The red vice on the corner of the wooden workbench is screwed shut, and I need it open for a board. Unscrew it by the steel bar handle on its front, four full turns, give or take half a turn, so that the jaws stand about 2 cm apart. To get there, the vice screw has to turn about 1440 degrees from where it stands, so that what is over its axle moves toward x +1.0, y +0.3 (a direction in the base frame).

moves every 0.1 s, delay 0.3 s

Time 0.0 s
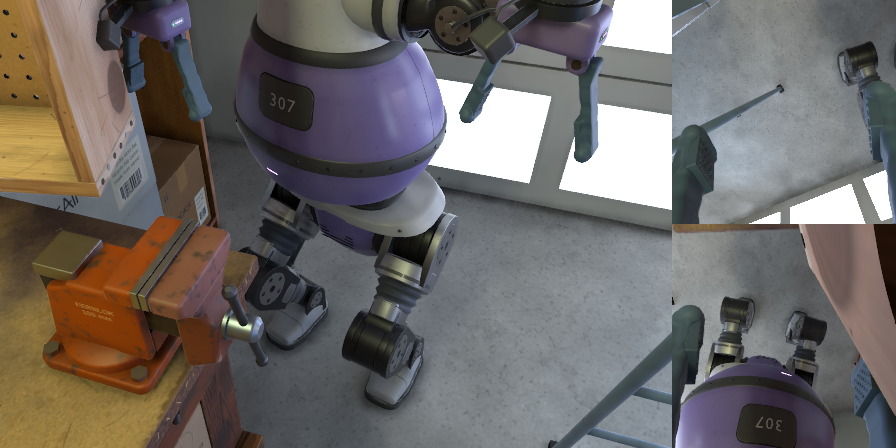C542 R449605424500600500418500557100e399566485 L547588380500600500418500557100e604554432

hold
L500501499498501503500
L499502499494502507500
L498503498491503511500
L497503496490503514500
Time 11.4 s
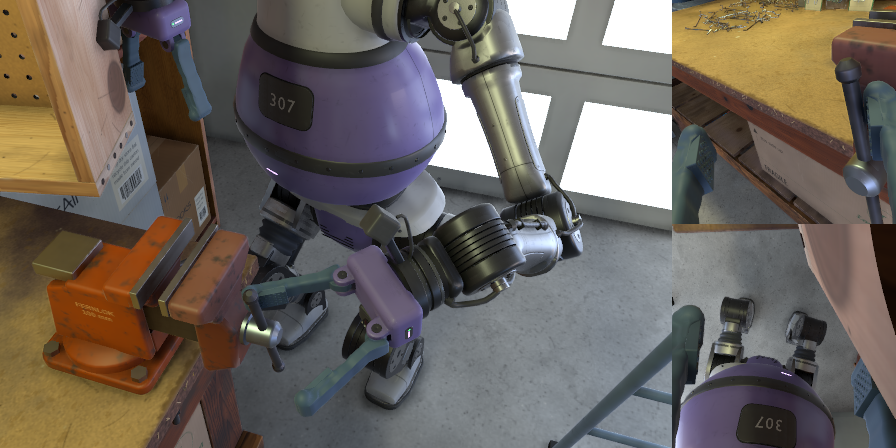C542 R449605424500600500418500557100e399566485 L486615336411514456454487588100e573652416

L508500505
L517498512
L529496518
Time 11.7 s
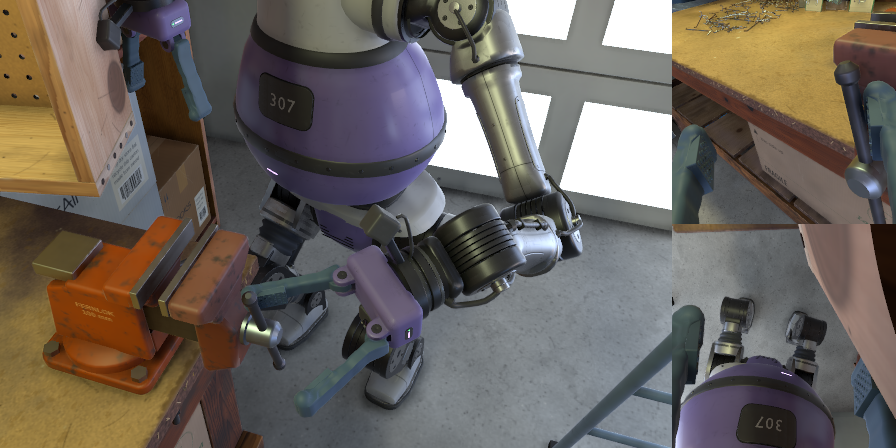C542 R449605424500600500418500557100e399566485 L486615336411513456454487588100e573652416

L538494520
L539494519
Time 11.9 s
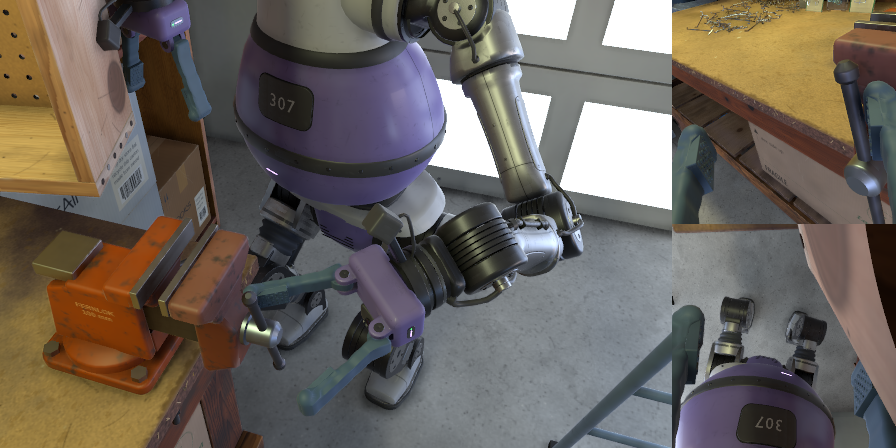C542 R448605424500600500418500557100e399566485 L488614337412513455454487588100e574652416

L533495517
L519498510
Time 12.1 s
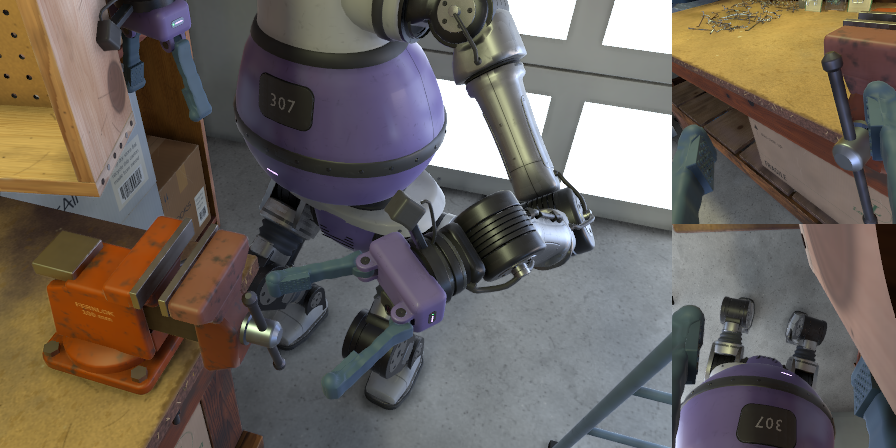C542 R449605424500600500418500557100e399566485 L494613341412513455454487588100e580653420

hold
hold
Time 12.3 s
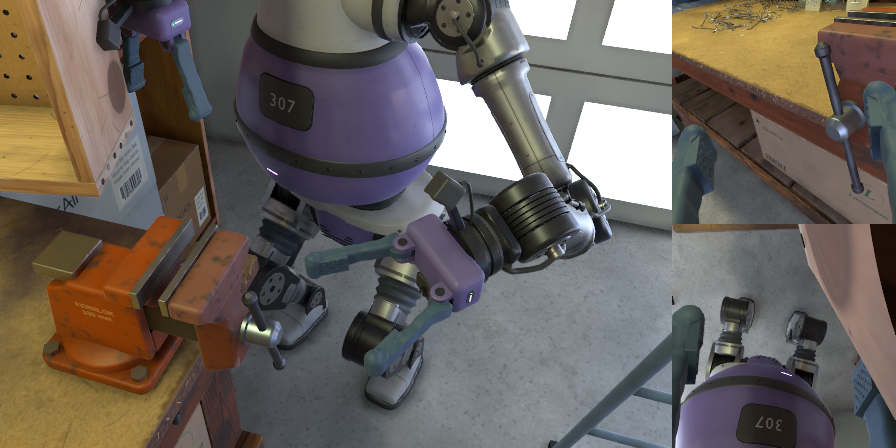C542 R449605424500600500418500557100e399566485 L503612345412513455454487588100e586653424

hold
L500500500
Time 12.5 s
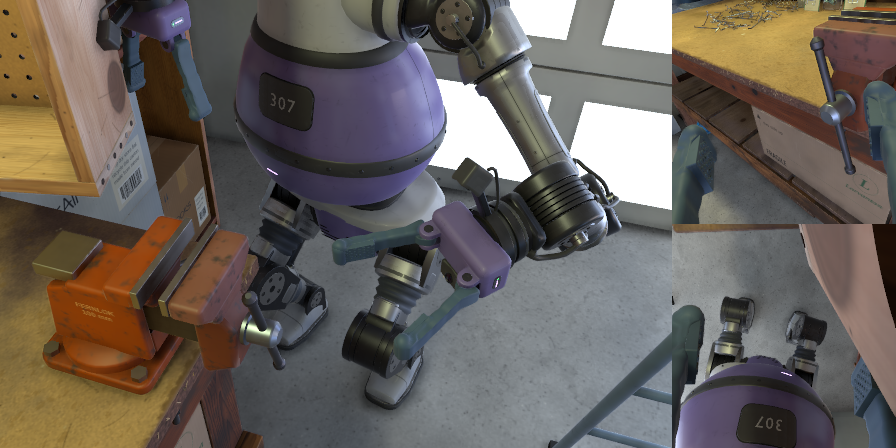C542 R449605424500600500418500557100e399566485 L507611348412513455454487588100e589653427

hold
hold
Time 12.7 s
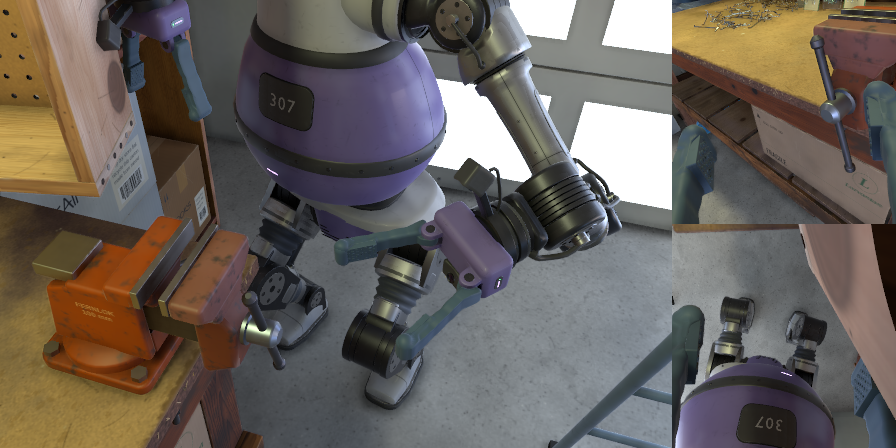C542 R449605424500600500418500557100e399566485 L508611348412513455454487588100e589653427

hold
hold
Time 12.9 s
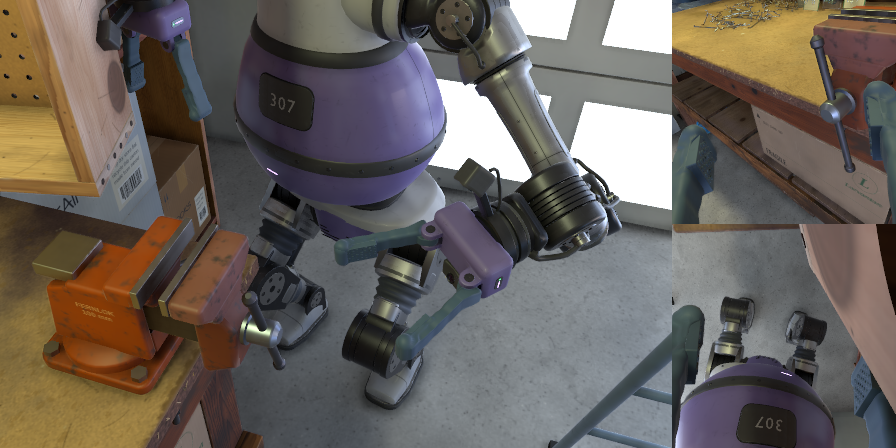C542 R449605424500600500418500557100e399566485 L508611348412513455454487588100e589653427

hold
hold
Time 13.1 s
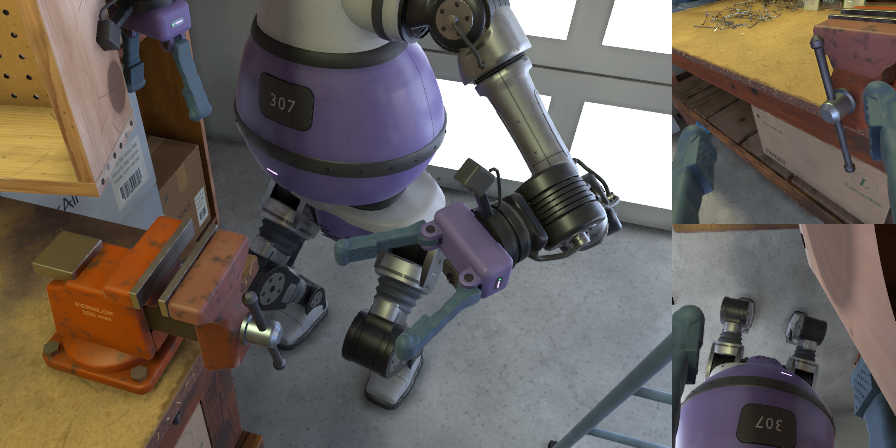C542 R449605424500600500418500557100e399566485 L508611348412513455454487588100e589653427

hold
hold
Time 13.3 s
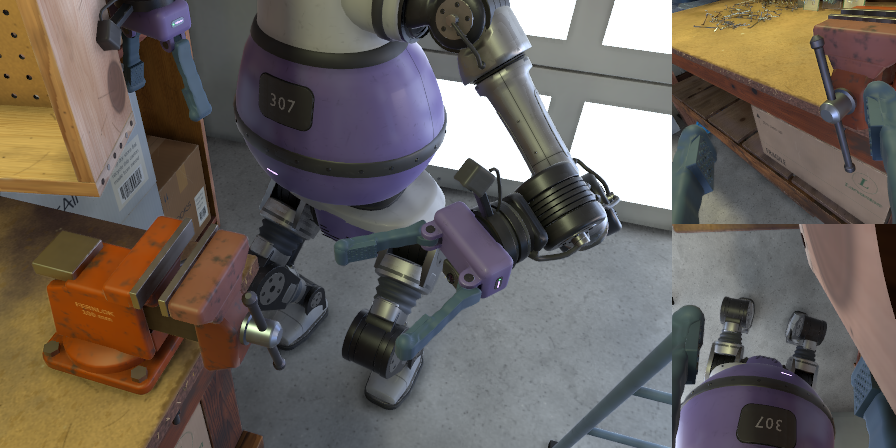C542 R449605424500600500418500557100e399566485 L508611348412513455454487588100e589653427

done
